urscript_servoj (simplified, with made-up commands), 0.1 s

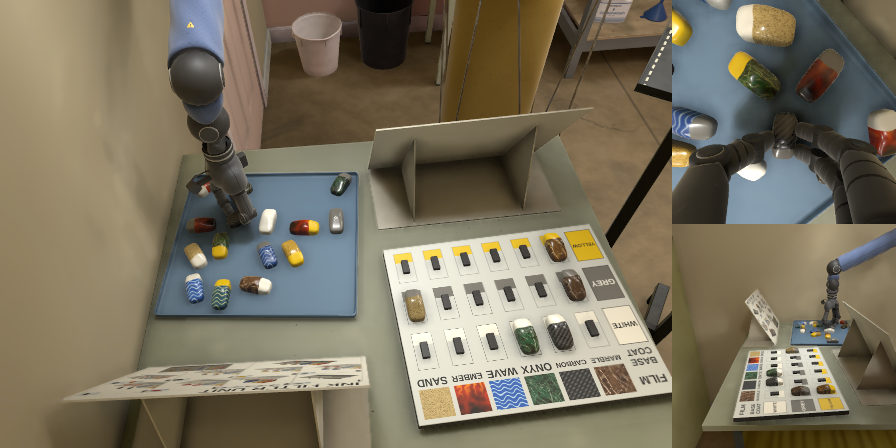R joints 97 76 -122 85 -65 4 -118, 625 -776 29, -1 0 -100, -80 -60 1, 22, tips 0 -22 176, 15 23 178, -15 23 178. Torso joints 844. Base. Camera 1343 -518 886, -61 -4 -79, 2 100 -6
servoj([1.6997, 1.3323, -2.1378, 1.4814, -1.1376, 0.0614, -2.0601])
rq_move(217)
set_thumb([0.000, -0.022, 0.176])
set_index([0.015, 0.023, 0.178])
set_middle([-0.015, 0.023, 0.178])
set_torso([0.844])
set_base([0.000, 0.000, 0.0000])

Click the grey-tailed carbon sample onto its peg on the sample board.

servoj([1.7114, 1.3381, -2.1309, 1.4878, -1.1556, 0.0593, -2.0608])
rq_move(242)
set_thumb([0.000, 0.003, 0.164])
set_index([0.015, 0.004, 0.170])
set_middle([-0.015, 0.001, 0.170])
set_base([0.000, 0.000, 0.0001])
